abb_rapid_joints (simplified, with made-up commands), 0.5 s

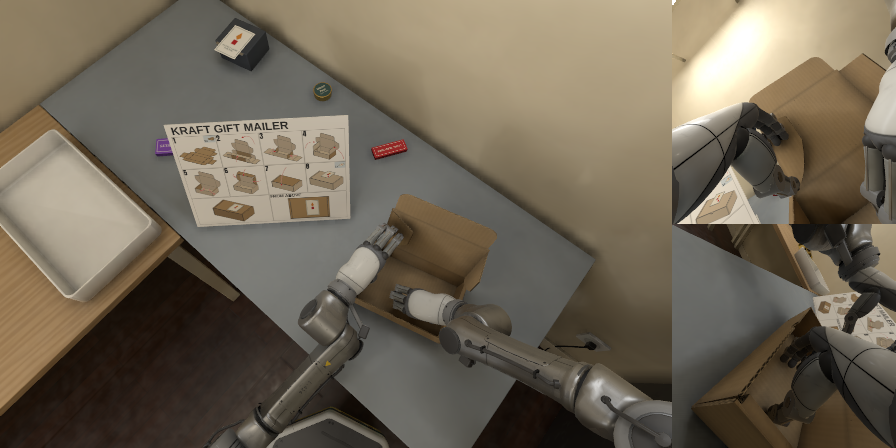R joints 85 25 -119 86 132 -1 -69, 623 22 20, 30 8 -95, -17 99 3, 70, tips 12 8 134, 25 94 136, 6 94 135, -11 94 131. L joints 7 4 -17 96 -22 -15 28, 689 138 139, 75 -17 -64, -63 14 -77, 60, tips 12 -13 134, 25 -90 135, 6 -89 136, -12 -89 131. Torso joints 836. Base. Camera 394 119 1026, 32 16 -93, 42 -91 -2
T_ROB_R: MoveAbsJ [85.4,25.0,-119.4,85.9,132.3,-0.7,-68.7], v10, fine, tool0;
T_ROB_R: g_MoveTo 70.0;
T_ROB_R: Set_thumb [11.6,7.8,133.9];
T_ROB_R: Set_index [24.8,94.3,135.7];
T_ROB_R: Set_middle [6.3,93.7,135.2];
T_ROB_R: Set_ring [-11.0,94.3,131.4];
T_ROB_L: MoveAbsJ [6.6,4.4,-17.3,95.9,-21.8,-15.3,27.8], v10, fine, tool0;
T_ROB_L: g_MoveTo 60.3;
T_ROB_L: Set_thumb [12.5,-13.2,134.0];
T_ROB_L: Set_index [25.2,-90.2,135.2];
T_ROB_L: Set_middle [6.3,-89.2,135.6];
T_ROB_L: Set_ring [-11.5,-89.4,131.2];
Set_torso [835.9];
Set_base [0.0,0.0,0.0];

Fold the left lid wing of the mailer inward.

T_ROB_R: MoveAbsJ [86.3,22.8,-122.2,84.5,133.5,0.5,-67.9], v30, fine, tool0;
T_ROB_R: g_MoveTo 68.8;
T_ROB_R: Set_thumb [11.4,8.0,133.9];
T_ROB_R: Set_index [25.8,91.7,135.8];
T_ROB_R: Set_middle [6.3,93.8,135.2];
T_ROB_R: Set_ring [-11.0,94.5,131.4];
T_ROB_L: MoveAbsJ [5.3,26.1,-25.6,100.9,-7.2,-7.5,32.9], v200, fine, tool0;
T_ROB_L: g_MoveTo 60.8;
T_ROB_L: Set_thumb [12.4,-13.6,133.9];
T_ROB_L: Set_index [25.3,-90.4,135.2];
T_ROB_L: Set_ring [-11.5,-89.8,131.2];
Set_base [0.0,0.1,0.0];
